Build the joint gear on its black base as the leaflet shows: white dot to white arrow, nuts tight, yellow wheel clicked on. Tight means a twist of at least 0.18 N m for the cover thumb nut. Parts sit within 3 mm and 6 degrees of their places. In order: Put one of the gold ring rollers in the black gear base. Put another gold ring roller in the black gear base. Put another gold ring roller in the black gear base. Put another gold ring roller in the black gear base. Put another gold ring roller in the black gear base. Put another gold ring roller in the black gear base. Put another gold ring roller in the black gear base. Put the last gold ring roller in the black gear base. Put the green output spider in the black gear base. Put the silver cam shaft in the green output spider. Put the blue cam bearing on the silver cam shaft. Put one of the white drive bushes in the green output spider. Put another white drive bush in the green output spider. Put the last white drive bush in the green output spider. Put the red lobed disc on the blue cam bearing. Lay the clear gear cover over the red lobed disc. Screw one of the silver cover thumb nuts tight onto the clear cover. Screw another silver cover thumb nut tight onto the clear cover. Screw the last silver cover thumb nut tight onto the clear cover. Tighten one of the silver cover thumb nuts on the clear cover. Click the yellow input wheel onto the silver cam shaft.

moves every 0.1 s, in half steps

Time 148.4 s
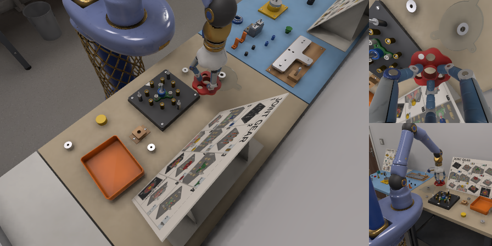C562 R523643365501600500595499468032t500475646i520513645m481512645e486528412

R394478500500490502500
R394480500500490502500
R394482498500490504500
R400484497500492504500
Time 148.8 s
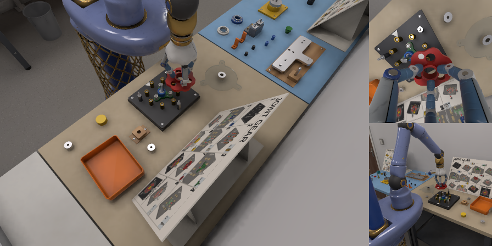C562 R501640365500600499597500475031t500474646i520513645m481512645e473521416

R412488498502494502500
R430496497502496502500t500520491i480483487m521487487
R452504497500496502500
R476508498
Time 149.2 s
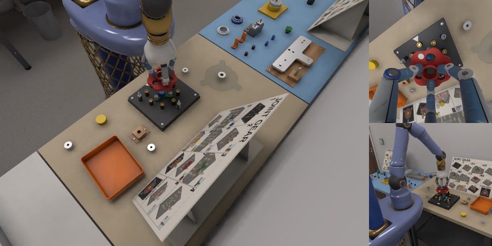C562 R488639365500600500598500478031t500474646i520512645m481512645e466519417

R492508499
hold
hold
hold
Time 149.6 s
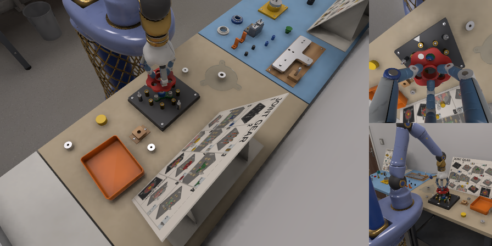C562 R487640365499600500598501478031t500474646i520512645m481512645e466519417

R500512494502498502500
R501524490502496506500
R501534492
R500538498
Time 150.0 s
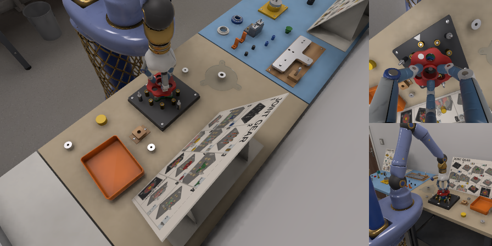C562 R487646363497600501598503480031t500474646i520512645m482512645e470521412

R498536500
R498528498
R498516498
hold
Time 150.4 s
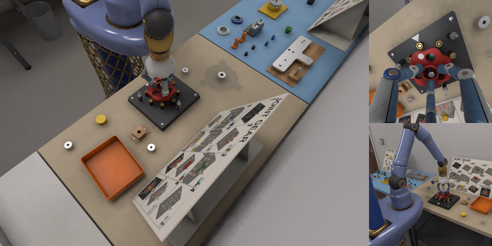C562 R487651363497600501598503480031t500474646i520512645m482512645e472524408

hold
hold
R500504500502498498500
R500512500
R500518500500498498500
